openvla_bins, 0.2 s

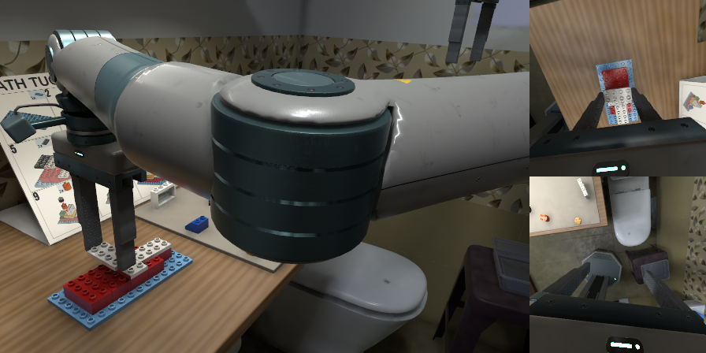R 467 -280 917, -5 93 38, 73 -22 65, 128. L -221 105 559, -5 92 38, -83 -25 50, 63. Camera 385, 5 -93 -38

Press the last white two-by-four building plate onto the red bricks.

128 128 128 128 128 128 255 126 135 129 128 128 128 105
